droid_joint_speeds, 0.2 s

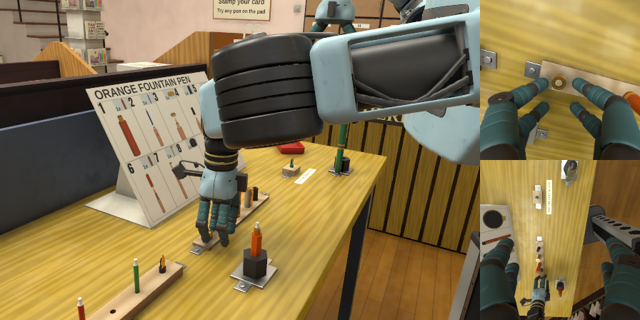R joints 45 109 -8 142 -51 101 62, 250 -299 330, 0 0 -100, -97 26 0, 112, tips 19 -66 131, 19 66 131, -19 66 131, -19 -66 131. L joints 80 17 -104 90 -100 73 -18, 437 15 26, 1 0 -100, -7 -100 0, 28, tips 19 23 132, 19 -22 131, -19 -22 132, -19 22 131. Torso joints 784. Base. Camera 305 626 397, 15 -93 -34, -98 -17 4

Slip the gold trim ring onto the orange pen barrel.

[0.00, 0.00, 0.00, 0.00, 0.00, 0.00, 0.00, 0.00, 0.000, 0.000, 0.000, 0.000, 0.000, 0.000, 0.000, 0.000, 0.000, 0.000, 0.000, 0.000, 0.00, 0.00, 0.00, 0.00, 0.00, 0.00, 0.00, 0.83, 0.000, -0.033, 0.000, 0.000, 0.026, 0.000, 0.000, 0.031, 0.000, 0.000, -0.030, 0.000, 0.000, 0.000, 0.000, 0.00]
